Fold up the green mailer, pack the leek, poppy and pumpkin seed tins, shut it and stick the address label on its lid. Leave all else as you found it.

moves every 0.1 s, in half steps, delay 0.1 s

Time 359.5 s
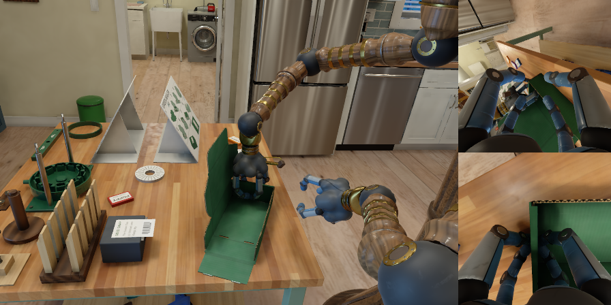C528 R528681507509600498412506453011t500483670i514503670m504514668r489494668e585574584 L574656468470557576560574469062t500541679i541500679m500459679r459500679e565581321

L500498489497494497500e497492500
hold
L500500500
L500500500
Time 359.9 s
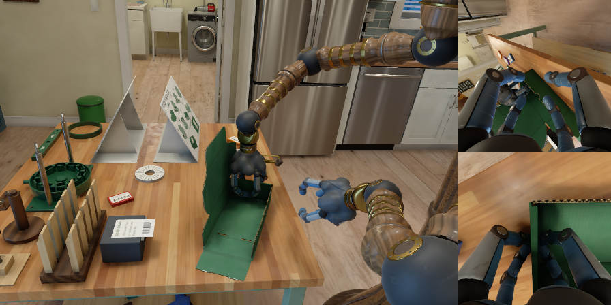C528 R527681509509600497412506453011t500483670i514503670m504514668r489494668e585574584 L573656464467561572565570470062t500541679i541500679m500459679r459500679e564578320

Le521522488
Le543544472
Le554552470
Le557552473
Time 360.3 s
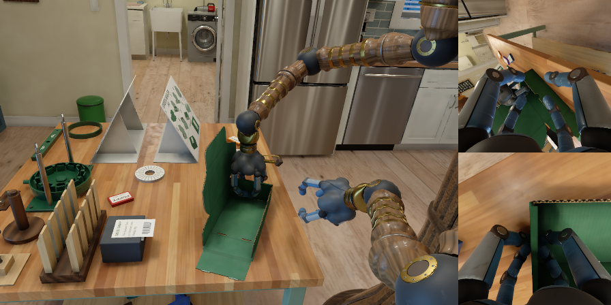C528 R527681509509600497412506453011t500483670i514503670m504514669r489494668e585574585 L573656464467561572565570470062t500541679i541500679m500459679r459500679e572586316

Le560552475
Le558550480
Le560550484
Le562550487
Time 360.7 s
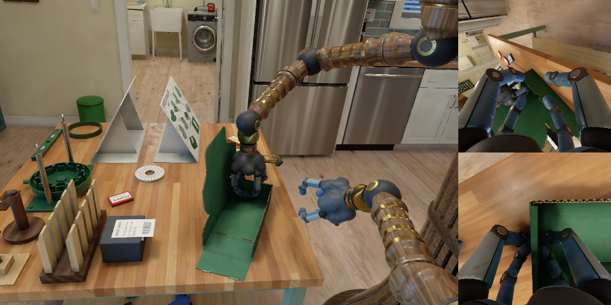C528 R527681509509600497412506453011t500483670i514503670m504514669r489494668e585574584 L573656464467561572565570470062t500541679i541500679m500459679r459500679e585597311

Le562550490
Le561548494
Le562548498
Le564546502
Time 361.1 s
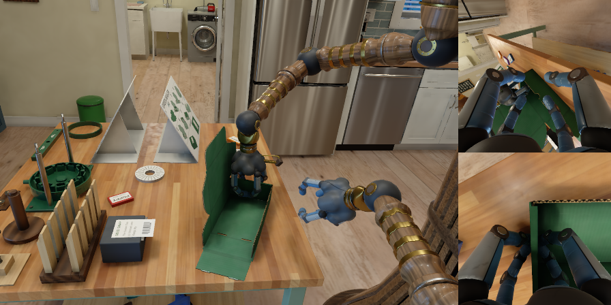C528 R527681509509600497412506453011t500483670i514503670m504514668r489494668e585574584 L573656464467561572565570470062t500541679i541500679m500459679r459500679e599608309

Le564546505
Le565546510
Le566544514
Le566542517
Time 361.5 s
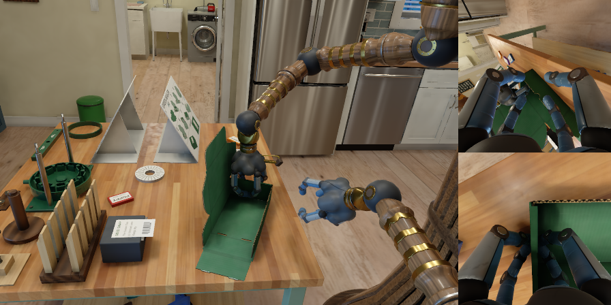C528 R527681509509600497412506453011t500483670i514503670m504514669r489494668e585574584 L573656464467561572565570470062t500541679i541500679m500459679r459500679e610616310

Le565542521
Le565540524
Le565538526
Le563538531
